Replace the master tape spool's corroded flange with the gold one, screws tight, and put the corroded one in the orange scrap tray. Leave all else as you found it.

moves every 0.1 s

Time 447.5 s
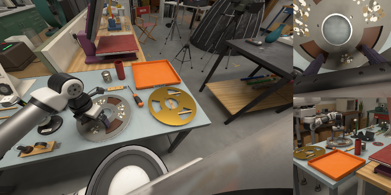C549 R442609304500600499595499469110e408564222

R500506500
R499503500
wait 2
R500500500500500500460
R500500500500500500460
R500500500500500500460
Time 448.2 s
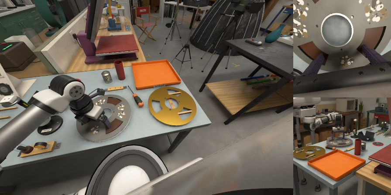C549 R442610304500600499595499469110e408565222

hold
R500500500500500500460
R500501500500500501490
R500501500500500501490
R500501500500500500490
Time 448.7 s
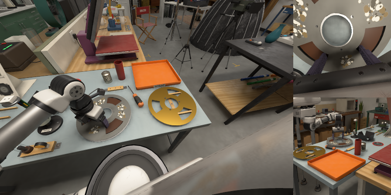C549 R442610304500600499595499469092e408564222

hold
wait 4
R500498500
R500495500
R500492500
R500490500
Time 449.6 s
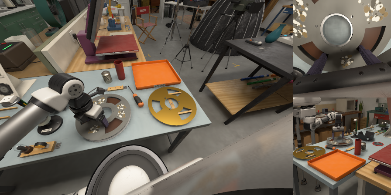C549 R442608304500600499595499469092e408564222

R500493500
R500496500
hold
hold
R502496501
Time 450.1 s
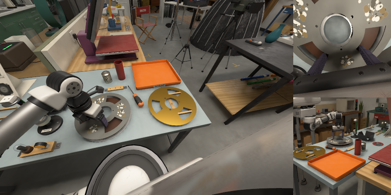C549 R442607304500600499595499469092e408563222

R505492503
R512488508
R520487513
R531490521
R540496526
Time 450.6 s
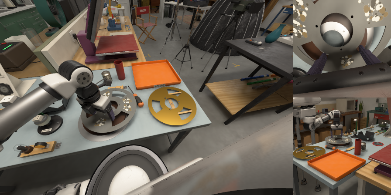C549 R452602310500600499595500469092e407557231

R546499530
R548500532
R548499534
R547499536
R545499538e516489564
